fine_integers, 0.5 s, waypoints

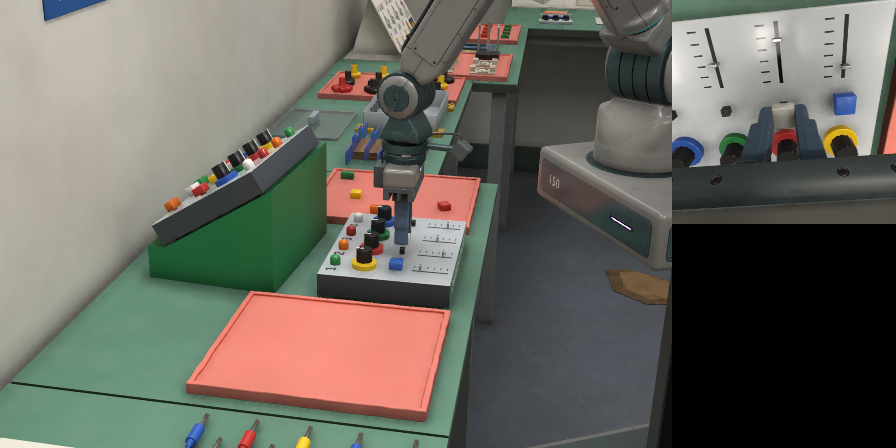R 464 -11 855, 0 0 -100, 50 86 0, 19. Base. Camera 979 1271 1420, -28 -89 -37, -95 30 0
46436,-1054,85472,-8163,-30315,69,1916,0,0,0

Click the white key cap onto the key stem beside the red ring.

46525,-1171,84668,-8173,-30305,79,16,-15,0,3
